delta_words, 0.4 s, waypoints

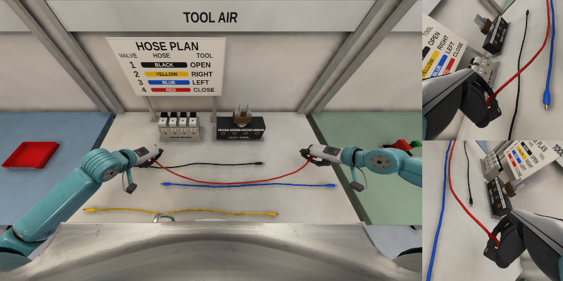R 409 532 268, 12 98 19, -72 -5 69, 1, tips 18 36 105, 18 58 107, 6 45 62. L -236 529 262, -14 98 17, -61 5 -79, 1, tips 17 -36 105, 18 -58 107, 6 -45 62. Base. Head 0 56. Camera 635, 0 82 57, 100 0 0

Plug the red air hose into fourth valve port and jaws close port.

R left 58 up 4 away 10 ccw 16 tipleft 2 close 1t500505498i501493496m500500500 L right 51 up 1 away 17 tipaway 1 cw 18 tipright 2 close 1t501493497i502509495m500500499 B500500500
